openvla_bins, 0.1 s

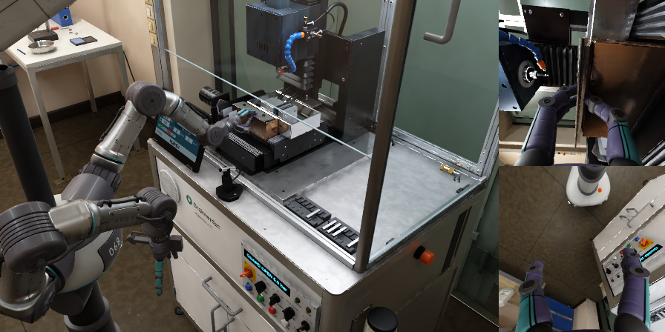R -171 218 940, 2 83 56, 11 -56 82, 83, tips 0 -50 96, 8 49 97, -8 49 97. L 10 -156 1409, 72 -40 56, 1 82 57, 0, tips 0 6 95, 8 -6 97, -8 -6 97. Camera 849, -2 -83 -56

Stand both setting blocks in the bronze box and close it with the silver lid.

128 128 128 128 128 128 255 128 128 128 128 128 128 128 128 128 128 128 128 128 128 128 0 128 128 128 128 128 128 128 128 128
